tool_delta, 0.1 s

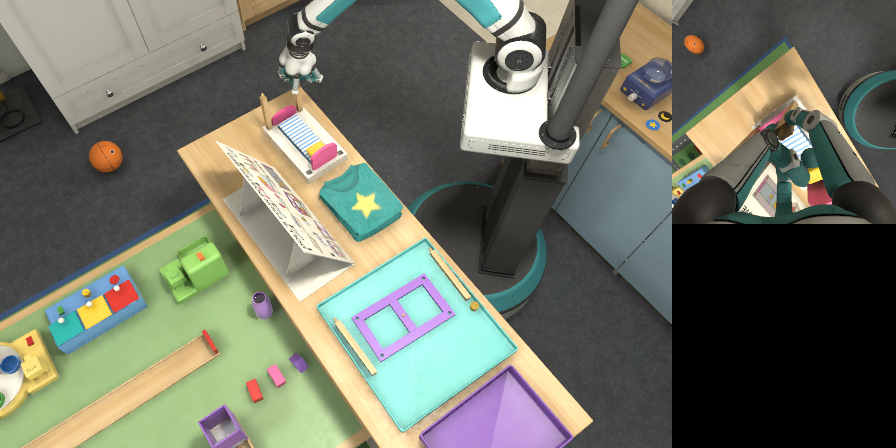R -164 1332 1255, -16 96 24, 55 29 -78, 39, tips 0 28 98, 14 -4 149, 16 22 108, -16 22 108, -14 -3 148. Base. Camera 1518, -3 87 48, 100 3 0

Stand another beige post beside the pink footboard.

R499503505500501500499t500500501i494501497m500500500r500499501l507501497
